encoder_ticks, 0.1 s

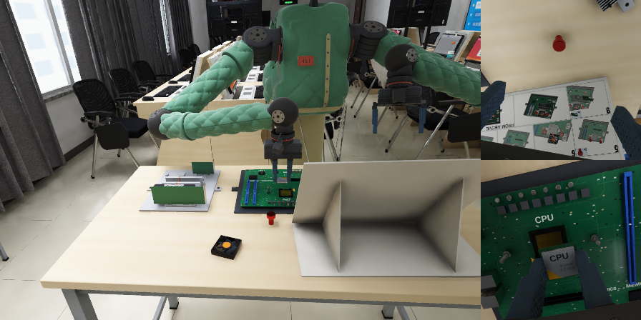R joints 49 48 -56 121 -114 103 66, 643 -212 874, 2 -1 -100, -7 -100 1, 31. L joints 58 45 -57 134 -123 102 45, 628 134 1008, 39 -8 -92, 46 88 12, 110. Torso joints 672. Base. Camera 1452 -335 1325, -90 -1 -43, 2 100 -5
2603,2599,1407,3428,750,3220,2798,31,2710,2562,1401,3574,649,3205,2559,110,672,0,0,2048

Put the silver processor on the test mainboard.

2601,2584,1388,3406,742,3206,2816,0,2710,2563,1401,3575,649,3205,2560,110,673,0,0,2048
